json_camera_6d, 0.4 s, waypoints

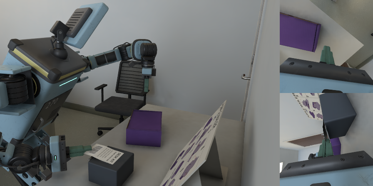R -180 197 801, 95 -6 32, -4 96 29, 0. L 34 -19 1219, -4 96 29, 7 -29 96, 0. Base. Camera 510, 4 -96 -29
{"right": {"position": [-0.180, 0.197, 0.801], "rotation": [0.320, 0.290, -0.902, -0.042, 0.955, 0.293], "gripper": 0.000}, "left": {"position": [0.034, -0.019, 1.219], "rotation": [-0.997, -0.059, 0.054, 0.068, -0.286, 0.956], "gripper": 0.000}, "base": [0.000, 0.000, 0.000]}

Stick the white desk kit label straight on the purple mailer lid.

{"right": {"position": [-0.161, 0.144, 0.830], "rotation": [0.395, 0.284, -0.874, -0.044, 0.956, 0.291], "gripper": 0.000}, "left": {"position": [0.033, -0.020, 1.219], "rotation": [-0.997, -0.057, 0.054, 0.068, -0.285, 0.956], "gripper": 0.000}, "base": [0.000, 0.000, 0.000]}
